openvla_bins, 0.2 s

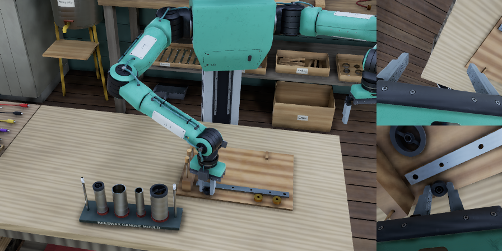R 65 219 1589, 1 81 59, 90 25 -35, 28. L 573 -23 1511, 1 81 59, -100 5 -6, 110. Camera 1923, -1 -81 -59

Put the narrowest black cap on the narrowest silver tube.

128 127 127 128 128 128 0 128 128 128 128 128 128 255
